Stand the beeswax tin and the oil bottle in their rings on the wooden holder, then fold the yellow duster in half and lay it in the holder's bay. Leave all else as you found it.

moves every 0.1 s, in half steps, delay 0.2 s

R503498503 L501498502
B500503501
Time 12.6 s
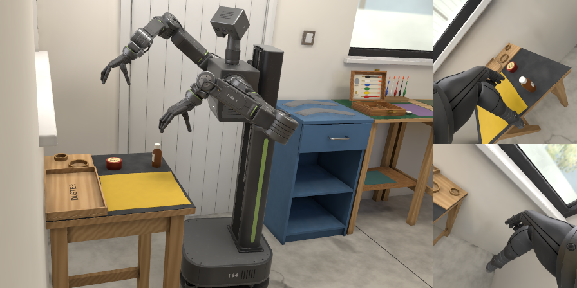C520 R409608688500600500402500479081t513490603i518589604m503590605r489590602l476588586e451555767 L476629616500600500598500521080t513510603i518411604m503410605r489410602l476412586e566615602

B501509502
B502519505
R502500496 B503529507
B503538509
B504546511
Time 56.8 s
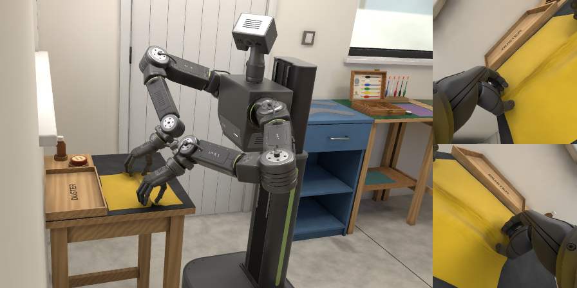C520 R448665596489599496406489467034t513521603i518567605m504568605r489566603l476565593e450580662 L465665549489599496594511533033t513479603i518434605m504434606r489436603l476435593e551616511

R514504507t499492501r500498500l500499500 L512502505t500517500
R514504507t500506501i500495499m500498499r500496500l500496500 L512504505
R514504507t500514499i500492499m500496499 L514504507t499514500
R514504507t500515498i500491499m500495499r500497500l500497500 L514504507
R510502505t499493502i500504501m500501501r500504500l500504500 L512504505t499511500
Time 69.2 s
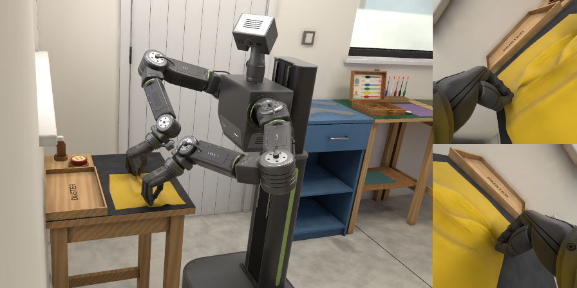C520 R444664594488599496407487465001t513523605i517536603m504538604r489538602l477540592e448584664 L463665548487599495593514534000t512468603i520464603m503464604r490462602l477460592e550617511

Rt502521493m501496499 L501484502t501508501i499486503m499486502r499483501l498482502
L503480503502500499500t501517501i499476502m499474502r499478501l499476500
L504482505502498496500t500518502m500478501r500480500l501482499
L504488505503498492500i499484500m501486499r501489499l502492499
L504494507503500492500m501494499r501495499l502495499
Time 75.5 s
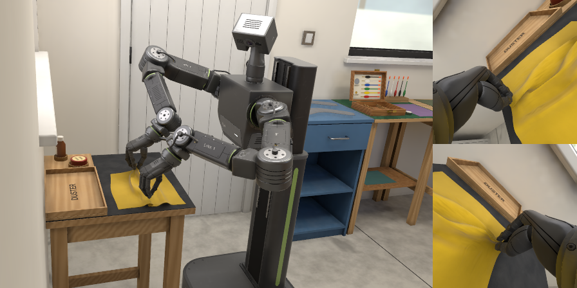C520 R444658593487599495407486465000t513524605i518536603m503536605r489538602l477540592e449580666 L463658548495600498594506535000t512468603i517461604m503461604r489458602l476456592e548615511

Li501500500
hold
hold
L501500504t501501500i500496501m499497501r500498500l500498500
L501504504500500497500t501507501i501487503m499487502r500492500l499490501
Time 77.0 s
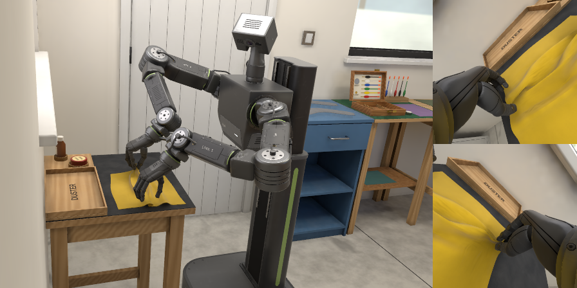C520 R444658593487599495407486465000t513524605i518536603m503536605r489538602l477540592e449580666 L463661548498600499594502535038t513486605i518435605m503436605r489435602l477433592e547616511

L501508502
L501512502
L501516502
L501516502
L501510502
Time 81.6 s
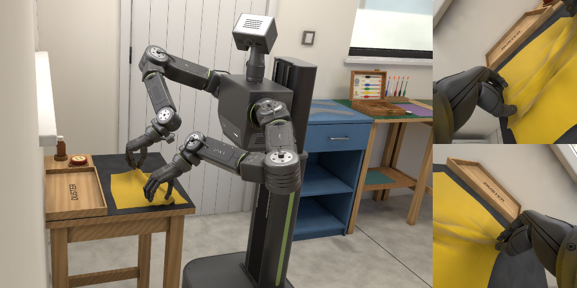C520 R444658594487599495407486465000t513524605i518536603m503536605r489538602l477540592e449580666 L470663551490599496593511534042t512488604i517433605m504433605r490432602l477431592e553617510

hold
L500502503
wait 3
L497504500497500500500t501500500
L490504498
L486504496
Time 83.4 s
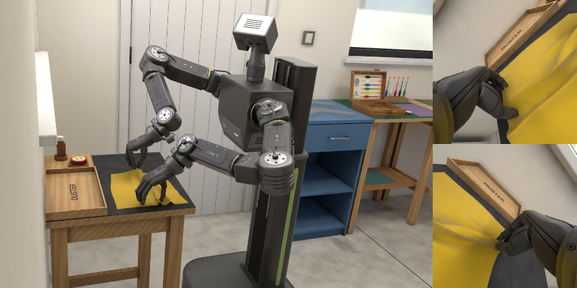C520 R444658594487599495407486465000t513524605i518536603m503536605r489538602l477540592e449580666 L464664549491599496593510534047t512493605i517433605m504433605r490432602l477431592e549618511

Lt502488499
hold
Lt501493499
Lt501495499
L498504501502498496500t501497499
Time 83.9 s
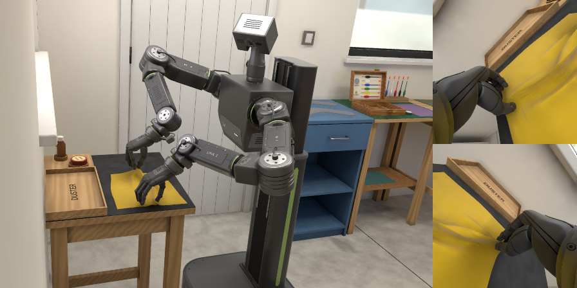C520 R444658594487599495407486465000t513524605i518536603m503536605r489538602l477540592e449580666 L464664549490599496593511534036t513482604i517433605m504433605r490432602l477431592e549618511

L497502500505498485500t501499500
L498502501507498483500t501500500
L503500503505500488500t501498500i500501500r500501500l500501500
L510498505t500496500i500505500m500505500r500505500l500505500
L510498505500500500500l500505500
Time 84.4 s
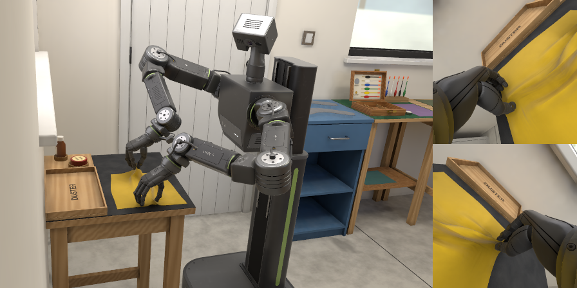C520 R443658594487599495407486465000t513524605i518536603m503536605r489538602l477540592e449580666 L464665549498600499594503535036t513482604i517433605m504433605r490432602l477431592e548618511

L510498505498500504500i500505500m500505500r500505500l500505500
L507500505497500505500t499498500i500505500m500505500r500506500l500505500
L507500505498500507500i500505500m500505500r500506500l500505500
L507500505498500507500t499498500i500505500m500505500r500506500l500505500
L508500503497500508500t500498500i500505500m500505500r500506500l500505500
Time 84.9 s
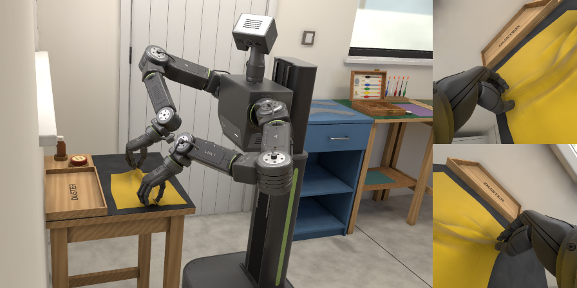C520 R444658594487599495407486465000t513524605i518536603m503536605r489538602l477540592e449580666 L465665549497600499594504535024t513477604i517441605m504441605r490440603l477439592e549618511

L508500503495500510500t500498501i500505500m500505500r500506500l500505500
L510502505495500510500i500505500m500505500r500506500l500505500
L510502505497500508500t499498501i500506500m500505500r500506500l500505500
L508502503497500508500t499497500i500506500m500505500r500506500l500505500
L507504505497500508500t499497500i500506500m500505500r500506500l500505500
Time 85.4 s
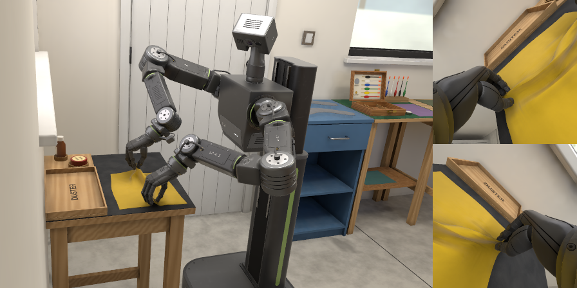C520 R444658594487599495407486465000t513524605i518536603m503536605r489538602l477540592e449580666 L467665550490599496593511535011t513472604i517448606m504448605r490450603l477447592e551618511

L507504505t499496500i500507499m500505500r500506499l500505500
L505504503i500503499m500505500r500506499l500505500
L504504502500500500500t500495500m500505500r500506500l500505500
Lt500495500m500506500l500505500
Lt499494499m500503499l501505500
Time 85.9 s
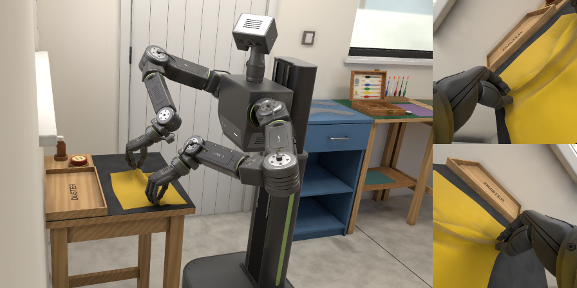C520 R444658594487599495407486465000t513524605i518536603m503536605r489538602l477540592e449580666 L468665550486599494592515535003t513469605i518451606m504455606r489459602l476455592e553618511

L501504502t500494498i500505499m500503498r500500499
Lt500487495i499509497m500506497r500501499
Lt501480492i499513496m500508497
Lt502480491i499512495r500501500
hold
L501498502t502479491m501507496
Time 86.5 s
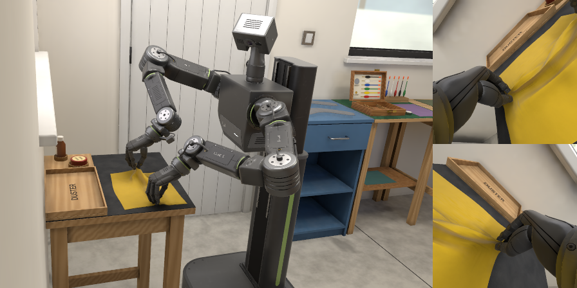C520 R444658594487599495407486465000t513524605i518536603m503536605r489538602l477540592e449580666 L468665550486599495593515535000t513467605i517453606m503456606r489461602l477460592e553618511

L501494502
L501488502
L501480502i500512496
L503474503
L503470503
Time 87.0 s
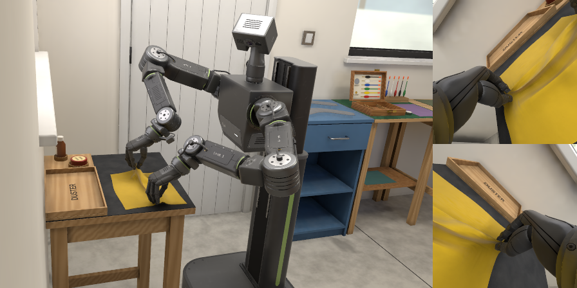C520 R444658593487599495407486465000t513524605i518536603m503536605r489538602l477540592e449580666 L468664550486599495593515535000t513466605i517453606m502456606r489462602l477460592e553618511

L501472502
L501480502i498511495
hold
L500496503
hold
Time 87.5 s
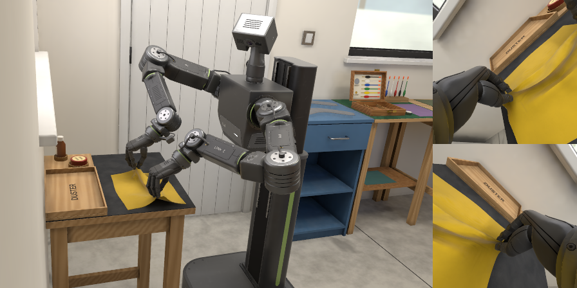C520 R444658594487599495407486465000t513524605i518536603m503536605r489538602l477540592e449580666 L468659550486599495593515535000t514467605i519454606m502456606r489462602l477460592e553616510

hold
hold
R501490502 L498488501
R498478501 L496476501502500499500
R494460500500500497500 L489458499
R489446499 L480442496502500496500
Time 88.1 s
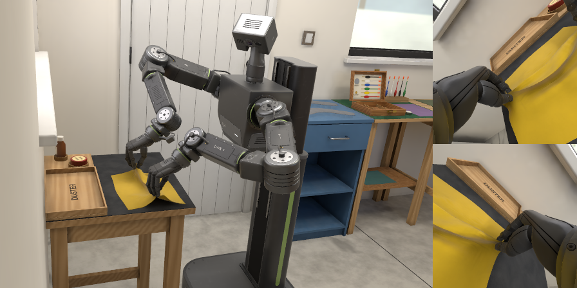C520 R444657593487599495407486465000t513524605i518536603m503536605r489538602l477540592e449580666 L467658550486599495593515535000t514466605i519454606m502456606r489462602l477460592e553616510

R475432495502500496500 L465430490500502494500e467476499
R460428490502502496500 L449426486502502493500e455464499
R437438483500502500500 L431438481500502497500e443460504
R422458477498500504500 L417456474498500504500e441470508
R411478474497500508500 L407478472497500508500e441486511
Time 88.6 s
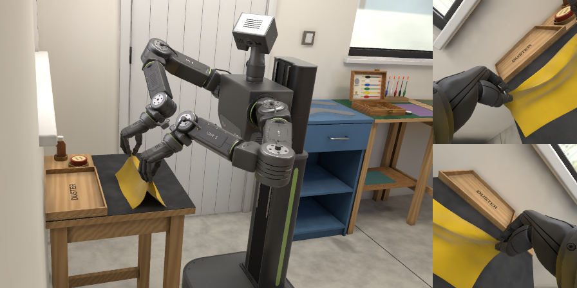C520 R438645592490599496407489466000t513524605i518536603m503536605r489538602l477540592e451573670 L460645548490599496593511534000t514466605i519454606m502456606r489462602l477460592e548612510

R409496470497500508500 L403496470498500510500
R409510470495500510500 L402510469497500508500
R409520470495500510500 L403516467495500510500
R407528472497500508500 L404524469495500510500
R410534472498500507500 L407532469497500508500
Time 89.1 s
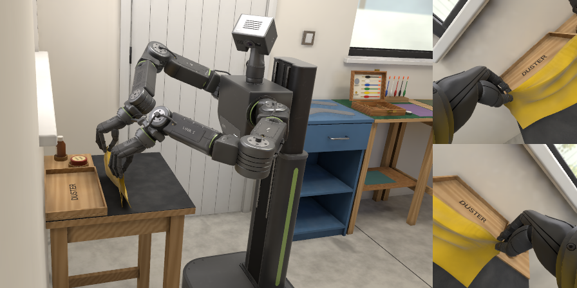C520 R419642585485599494407484466000t513524605i518536603m503536605r489538602l477540592e450576668 L439642541486599495593515534000t514466605i519454606m502456606r489462602l477460592e535609513

R416542472e490570464 L409542470
R420548474e493576461 L414550471
R427554476 L422554474
R435552480 L431554478
R447544482 L443548480
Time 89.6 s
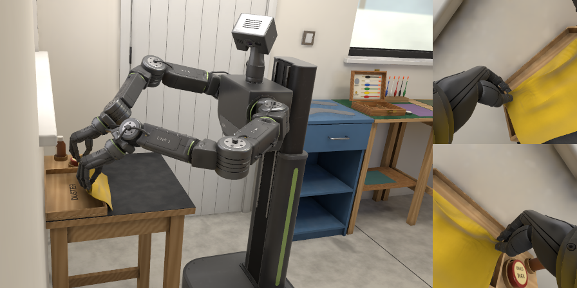C520 R399650578482598494408481466000t513524605i518537603m503536605r489538602l477540592e448588661 L419650534482598494592519533000t514466605i519454606m502456606r489462602l477460592e521612518

R459536486 L454540484
R470528489 L467530489
R479522494 L475524492
R487514498 L486514496
hold
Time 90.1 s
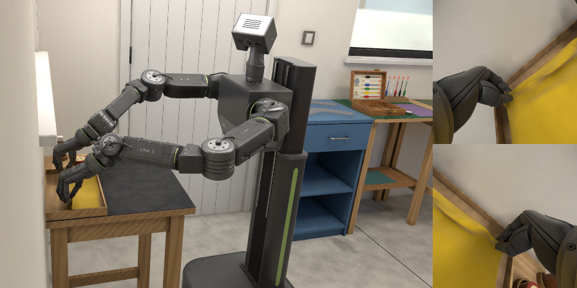C520 R388659575482598494408481466000t513524605i518537603m503536605r489538602l477540592e450600652 L407659529482598494592519533000t514466605i519454606m502456606r489462602l477460592e512617525

R500500503498500501500
hold
hold
R503500503
Rt501520493i499494497m501498498r500502500l499501500 Lt501482492i498510496m501506497r500498500l499499500
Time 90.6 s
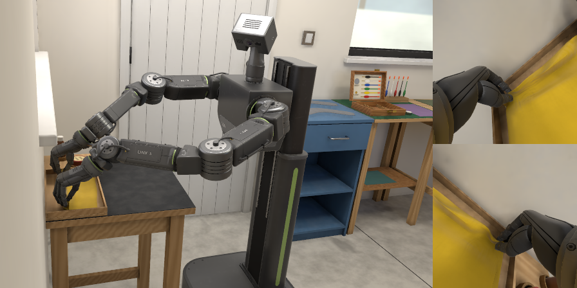C520 R387660574482598493408480466000t513524605i518537604m503536605r489538602l477540592e451602651 L406660529482598493592520533000t514466605i519454606m502456606r489462602l477460592e510618526

Rt500511497i500504501m500507501r499509501l498507501 Lt500494497i499501498m501498499r499491501l498491501
Rt500499499i499517502m500519502r499517501l497517501 Lt499509500i500491500m501488500r499483501l498481501
Rt499493500i499522502m500520501r500516500l500520500 Lt499515500i500487500m501486500r500484500l500481500
Rt500489501i499519500m501515500 Lt499517500i500487500m501486499l501489499
Rt500493501m501508499r501508499 Lt499509500i500493500m500493500r501492499l501494499
Rt500498500i499504499l501503500 Li500498500l501497499
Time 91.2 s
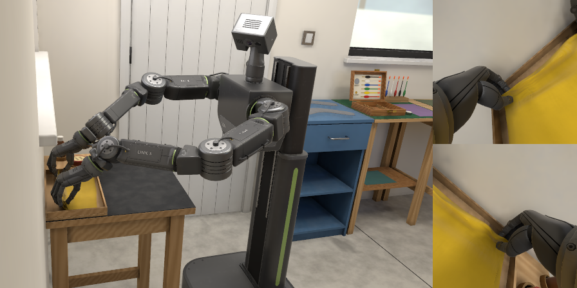C520 R387660574481598493408480466014t513525604i518550605m503553606r489553603l474555593e451602651 L406660529482598493592520533014t513473604i518446605m503446606r488448603l475444593e510618526

Ri500501500l501501500
Li500501500
hold
R503492503 L498492501
R501480502 L492482499
R500468503 L489472499
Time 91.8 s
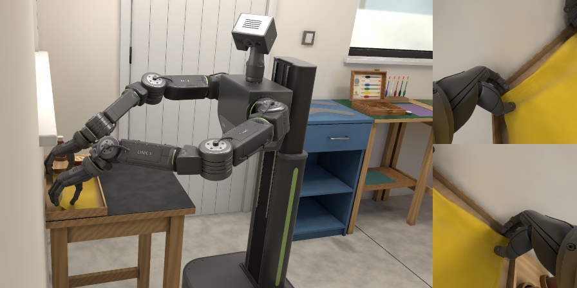C520 R387660574481598493408480466030t513518604i518561605m504560605r490561602l477562592e451602651 L406660529482598493592520533029t512482604i518440605m503439606r489440602l477438591e510618526

R500460503 L489462499
R503454503 L493456501
R504448505 L498448501
R515442511t500495500i500505500m500505500r500506500l500506500 L513440502t500505500i500495500m500495500r500495500l500495500
R535434522500500497500t500489500i500511500m500511500r500511500l500511500 L539432509t500510500i500489500m500490500r500489500l500490500
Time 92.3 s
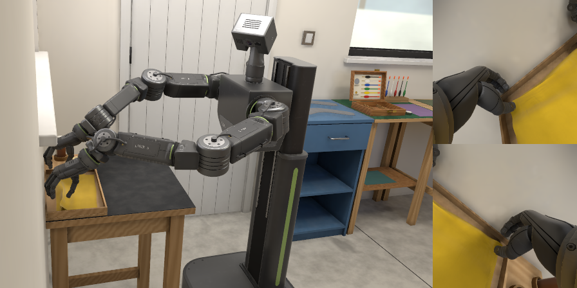C520 R387653574481598493408480466030t513518604i518561605m504560605r490561602l477562592e451599651 L404654528482598493592520533029t512482604i518440605m503439606r489440602l477438591e509615527

R564436537502500496500t500484500i500515500m500515500r500514500l500514499 L568432515502500496500t500515500i500485500m500485500r500486500l501488500
R590448552502500493500t500482500i500517500m500517500r500516500l500514497 L599446520502500493500t500517500i500483500m500483500r500483500l501487498
R606462562503500492500t500482499i499514500m500517500r500517500l500512495 L619462524503498492500t500518499i500484499m500483499r500482500l500488496e577482452
R613472567503500492500t500487499i500512499m500514500r500514500 L630474525503500492500t501514498i500489499m500486499r500488500l500490496e590484451
R611478568505500490500t500493499i500507499l500506497 L627478525503500492500i500493499r500493500l499492496e587484460
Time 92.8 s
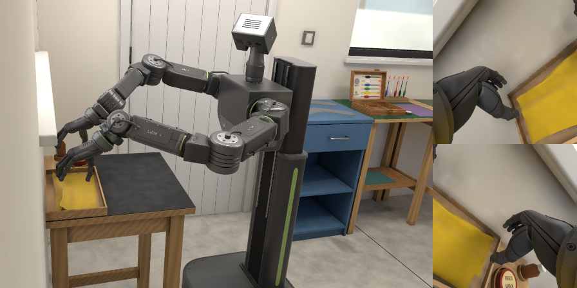C520 R398641580483598494408482466067t513500605i518580606m503579606r489579602l477580590e449587661 L416641530483598494592518534065t512499605i518421606m503421606r489421602l477422590e516610521

R604480563505500490500l499506497 L620480523502500490500t500504499i500496499r500496500
R589484555503500492500t500499500 L602482520502500490500r500498500
R568488542502500493500 L580488516
R545492527 L552492511503500495500
R523496514502500496500 L526496506
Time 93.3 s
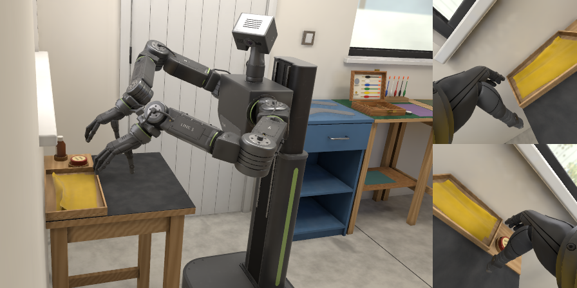C520 R420636593488599496407487466081t512490603i518589604m503590605r489590602l476588586e448576676 L441636535488599495593513534080t512511603i518412605m503410605r489410602l477415587e535607513

hold
L503500503
hold
hold
hold
hold
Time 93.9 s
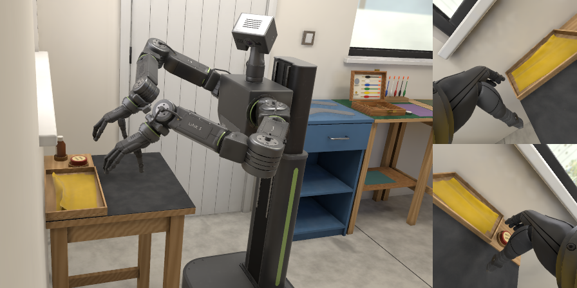C520 R424636596490599497407490466081t512489603i518589604m503590605r489590602l476588586e449574679 L446636536490599497593511535080t512511603i518412605m503410605r489410602l477414587e539607511

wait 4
R499510493500500497500t500505501i500497501m500496500r500497500l501498501
R494524481502500496500t500511501i500491501m500491500r500491500l501494503
R489546462502500493500t500513501i500488501m500489500r500489500l501492504
R484564448504500489500i500489500m500489500r500489500
R483584441504498489500i500497500m500495500r500496500l500493503
R484594445504500489500t500502499i500497500m500495500r500496500l500497501
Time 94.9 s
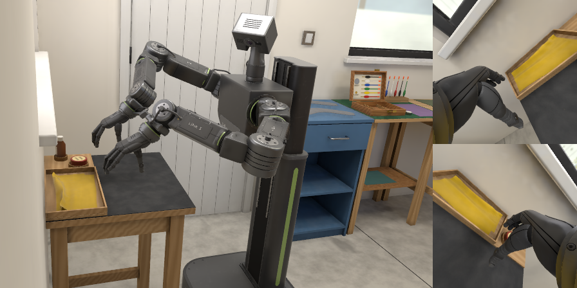C520 R423641591494600498406493466067t512500604i518578606m503580605r489580602l477581589e448577676 L446636536490599497593511535080t512511603i518412605m503410605r489410602l477414587e539607511

R490588464t500496500i500497500m500498500l500497501
R496574483500500497500t501512500i500488499m500493499
R499554496t500500499i500499500m500499500
R500538503t500499498i500503500
R500520503t500495499
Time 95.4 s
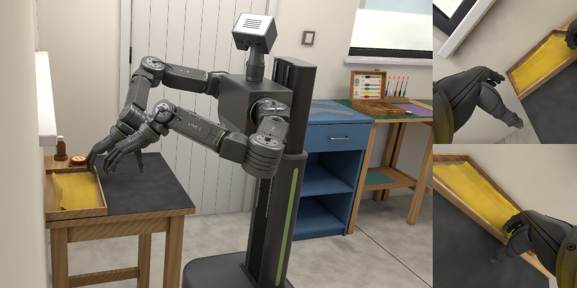C520 R421659582500600501406500465049t513508606i518568605m504572605r490575602l477576591e447589663 L446636536490599497593510535080t512511603i518412605m503410605r489410602l477414587e539607511

Rt500499500
Rt500501500
R503500503
Rm500501500
hold
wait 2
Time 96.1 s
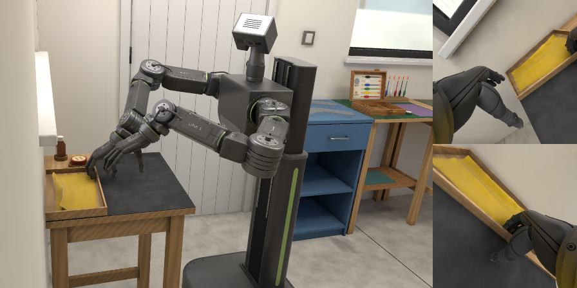C520 R420663582500600500406500465056t513505605i518574605m503574605r490574602l477576591e447592662 L446636536490599497593510535080t512511603i518412605m503410605r489410602l477413587e539607511

R501502502
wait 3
R497500503
R494500502
R490502503
R485502505
R483500504
R483500504
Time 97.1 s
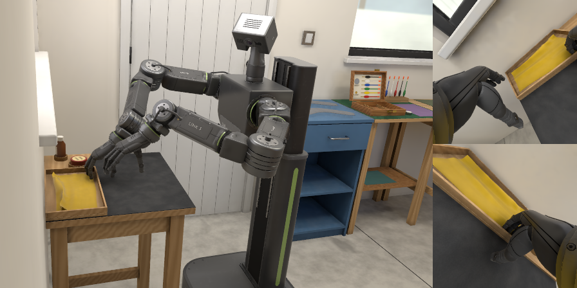C520 R420663582500600500406500465055t513505605i518574605m504573605r490574602l477576591e447592662 L446636536490599497593511535080t512511603i518412605m503410605r489410602l477413587e539607511

R484502503m500502501
R487502503
hold
hold
Rm499503501
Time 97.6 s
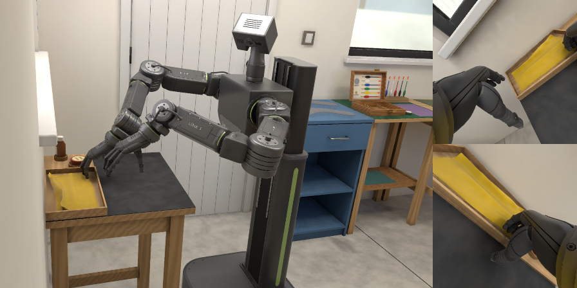C520 R416663582500600500406500465055t513505605i518573605m504573605r490574602l477576591e447593662 L446636536490599497593511535080t512511603i518412605m503410605r489410602l477413587e539607511

hold
hold
Rm499504500
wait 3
Rm500502501
R500492503
R500478503m500501501
R502454506
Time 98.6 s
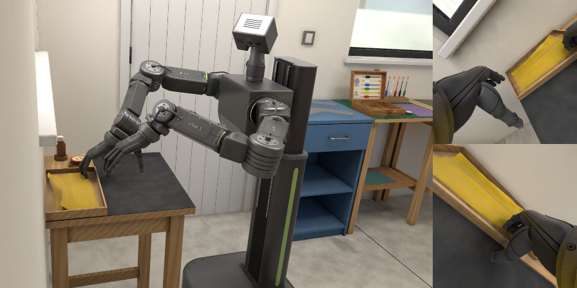C520 R416663582500600500406500465056t513505605i518573605m503575605r490574602l477576591e447593662 L446636536490599497593511535080t512511603i518412605m503410605r489410602l477413587e539607511

R509426511m500498500
R525410526498500501500t500493500i500507500m500505500r500506500l500505498
R546406547497500508500t500487500i500512500m500511500r500512500l499509496
R562416566496500511500t500485498m500514499l499511495
R567424572496500511500i500508498r500508499
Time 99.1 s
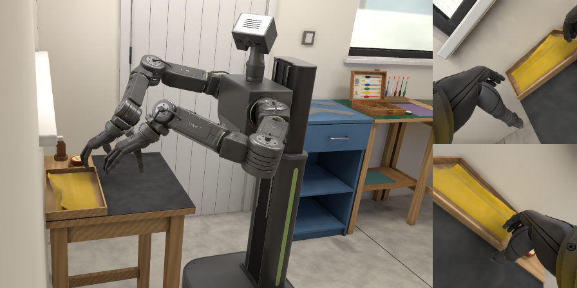C520 R417652584500600500406500465059t513504605i518575606m503576606r489576603l477577591e447587666 L446636536490599497593510535080t512511603i518412605m503410605r489410602l477413587e539607511

R560438564497500508500r500505499e512444560
R546454550498500507500i500503499e518444540
R530472532r500502500e518454521
hold
hold
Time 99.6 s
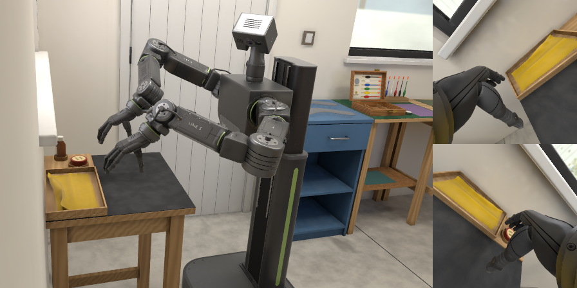C520 R429637597491600496407491465081t512489603i518589604m503590605r489589602l476588586e449573680 L446635536490599497593510535080t512511603i518412605m503410605r489410602l477413587e539607511

hold
hold
hold
hold
hold
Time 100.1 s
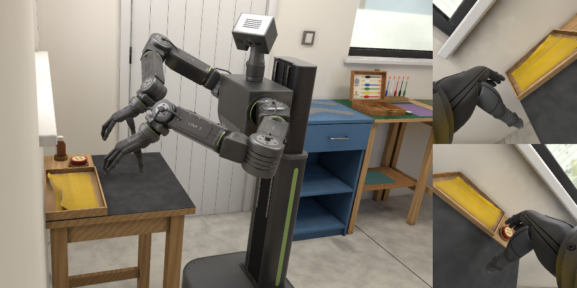C520 R431635599491600497407491465081t513489603i518589604m503590605r489590602l476588586e451570681 L446636536490599497593510535080t512511603i518412605m503410605r489410602l477413587e539607511

hold
hold
hold
hold
hold
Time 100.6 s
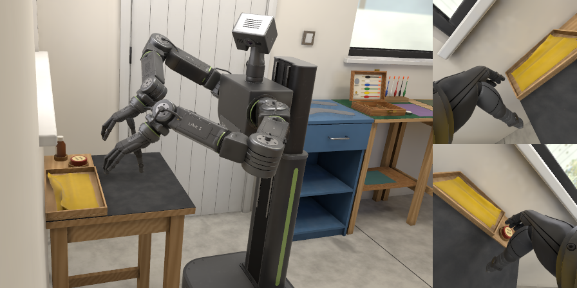C520 R431635599491600497407491465081t513489603i518589604m503590605r489590602l476588586e451570681 L446636536490599497593510535080t512511603i518412605m503410605r489410602l477413587e539607511

hold
hold
hold
hold
hold
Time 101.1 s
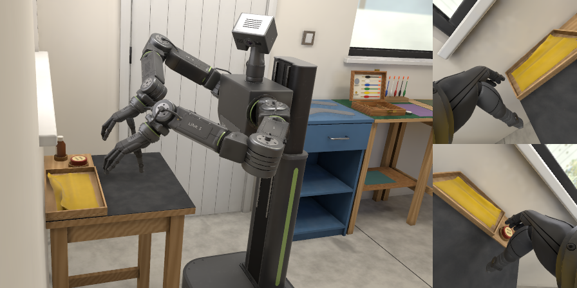C520 R431635599491600497407491465081t513489603i518589604m503590605r489590602l476588586e451570681 L446636536490599497593510535080t512511603i518412605m503410605r489410602l477413587e539607511

done
